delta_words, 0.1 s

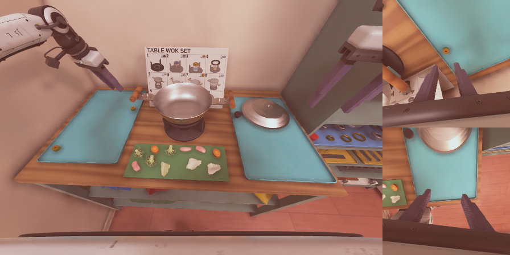R 380 227 272, 0 100 0, 96 0 -27, 74. L -342 327 514, 17 95 26, -90 4 44, 38. Base. Head 0 50. Camera 495, 0 77 64, 100 0 0

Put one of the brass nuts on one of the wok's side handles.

R right 0 L right 3 down 59 away 4 tipaway 6 cw 5 tipright 1 B500500500
